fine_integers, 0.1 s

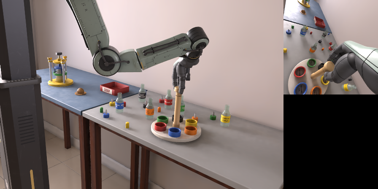R 526 -111 211, 1 0 -100, 48 88 1, 37, tips 19 27 149, 31 83 150, 8 83 150, -13 49 80. Base. Camera -277 -937 561, 56 77 -32, 82 -58 4
52602,-11116,21059,7792,30341,76,3705,1941,2719,14900,3052,8348,14987,800,8320,14996,-1330,4864,7957,0,0,0

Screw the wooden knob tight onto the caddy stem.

52587,-11133,21047,6216,30815,-13,1850,2041,4419,14400,2952,7748,14787,800,7720,14696,-1330,4864,7557,1,0,5
